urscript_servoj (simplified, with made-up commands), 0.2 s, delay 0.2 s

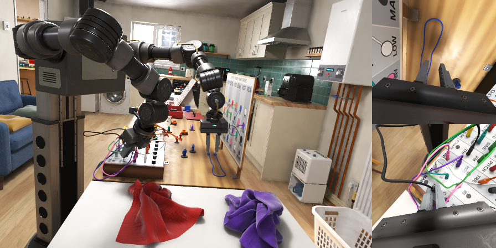R joints 97 18 -125 100 -56 36 -1, 387 -151 881, -57 10 -82, 17 99 0, 9. L joints 97 3 -126 66 -59 17 -87, 631 118 878, 6 3 -100, -89 -45 -7, 26. Torso joints 747. Base. Camera 908 -865 1215, -37 90 -23, 91 40 10
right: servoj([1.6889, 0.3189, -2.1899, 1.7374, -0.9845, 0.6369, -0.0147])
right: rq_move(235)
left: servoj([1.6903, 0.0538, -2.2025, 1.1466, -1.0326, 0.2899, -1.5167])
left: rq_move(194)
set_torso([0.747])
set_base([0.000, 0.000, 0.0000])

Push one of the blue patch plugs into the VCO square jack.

right: servoj([1.6551, 0.3020, -2.2048, 1.6950, -0.9766, 0.6264, -0.0381])
right: rq_move(255)
left: servoj([1.6378, 0.0371, -2.2287, 1.0784, -1.0022, 0.2896, -1.5466])
left: rq_move(213)
set_base([0.000, 0.000, 0.0001])
